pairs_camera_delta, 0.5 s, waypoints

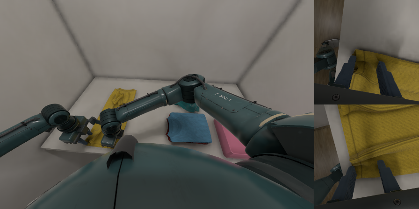R -214 177 515, -26 60 75, 9 -76 64, 40. L -352 168 525, 0 64 77, 8 -77 64, 39. Base. Head -14 50. Camera 1322, 0 -64 -77

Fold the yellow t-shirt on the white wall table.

R: position x=+0 y=+9 z=+11 | L: position x=+0 y=+8 z=+12 rotation rx=+0.1 ry=+0.0 rz=+0.0 | base forward=+0 left=+0 turn_left=+0.0
